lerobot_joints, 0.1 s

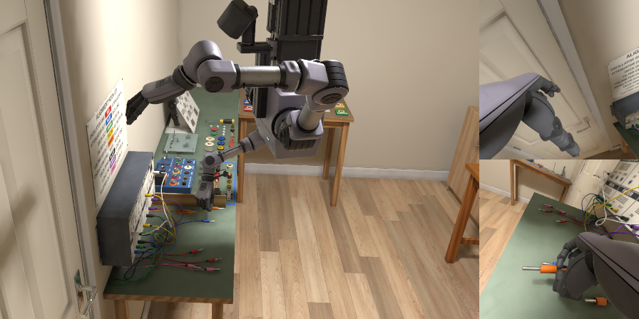R joints -28 30 101 67 -60 -61, 217 -315 848, -18 11 -98, 59 81 -2, 0, tips 15 38 108, 21 53 109, 5 44 69, -11 40 61, -27 38 56. L joints 0 138 86 -22 50 164, 502 367 1620, 13 -18 -98, -98 15 -16, 96, tips 15 12 123, 26 -105 124, 5 -106 125, -16 -106 122, -40 -102 103. Torso joints 655. Base. Camera 572 1514 2103, -23 -86 -47, -97 24 4
{"right_j1.pos": -27.8, "right_j2.pos": 29.9, "right_j3.pos": 100.7, "right_j4.pos": 67.4, "right_j5.pos": -59.9, "right_j6.pos": -61.3, "right_grip.pos": 0, "right_thumb_x.pos": 14.8, "right_thumb_y.pos": 37.7, "right_thumb_z.pos": 107.6, "right_index_x.pos": 21.4, "right_index_y.pos": 53.0, "right_index_z.pos": 109.0, "right_middle_x.pos": 5.0, "right_middle_y.pos": 44.0, "right_middle_z.pos": 68.8, "right_ring_x.pos": -11.4, "right_ring_y.pos": 40.3, "right_ring_z.pos": 60.9, "right_little_x.pos": -27.2, "right_little_y.pos": 38.1, "right_little_z.pos": 55.6, "left_j1.pos": 0.0, "left_j2.pos": 137.6, "left_j3.pos": 85.8, "left_j4.pos": -22.1, "left_j5.pos": 50.1, "left_j6.pos": 163.8, "left_grip.pos": 100, "left_thumb_x.pos": 15.0, "left_thumb_y.pos": 12.0, "left_thumb_z.pos": 123.1, "left_index_x.pos": 25.9, "left_index_y.pos": -105.4, "left_index_z.pos": 124.4, "left_middle_x.pos": 5.0, "left_middle_y.pos": -106.2, "left_middle_z.pos": 125.3, "left_ring_x.pos": -16.1, "left_ring_y.pos": -106.4, "left_ring_z.pos": 121.7, "left_little_x.pos": -39.7, "left_little_y.pos": -102.0, "left_little_z.pos": 103.2, "t1.pos": 654.6, "forward.pos": 0.0, "left.pos": 0.0, "turn_left.pos": 0.0}

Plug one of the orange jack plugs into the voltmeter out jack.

{"right_j1.pos": -32.8, "right_j2.pos": 34.4, "right_j3.pos": 109.5, "right_j4.pos": 69.4, "right_j5.pos": -57.7, "right_j6.pos": -43.6, "right_grip.pos": 0, "right_thumb_x.pos": 16.8, "right_thumb_y.pos": 47.7, "right_thumb_z.pos": 102.5, "right_index_x.pos": 20.4, "right_index_y.pos": 43.0, "right_index_z.pos": 103.0, "right_middle_x.pos": 5.0, "right_middle_y.pos": 44.0, "right_middle_z.pos": 66.6, "right_ring_x.pos": -11.4, "right_ring_y.pos": 40.3, "right_ring_z.pos": 58.7, "right_little_x.pos": -27.2, "right_little_y.pos": 38.0, "right_little_z.pos": 53.6, "left_j1.pos": 0.0, "left_j2.pos": 137.6, "left_j3.pos": 85.7, "left_j4.pos": -22.1, "left_j5.pos": 50.1, "left_j6.pos": 163.7, "left_grip.pos": 100, "left_thumb_x.pos": 15.0, "left_thumb_y.pos": 11.9, "left_thumb_z.pos": 123.1, "left_index_x.pos": 25.9, "left_index_y.pos": -105.4, "left_index_z.pos": 124.4, "left_middle_x.pos": 5.0, "left_middle_y.pos": -106.2, "left_middle_z.pos": 125.3, "left_ring_x.pos": -16.1, "left_ring_y.pos": -106.4, "left_ring_z.pos": 121.7, "left_little_x.pos": -39.7, "left_little_y.pos": -102.0, "left_little_z.pos": 103.2, "t1.pos": 654.6, "forward.pos": 0.1, "left.pos": 0.0, "turn_left.pos": 0.0}
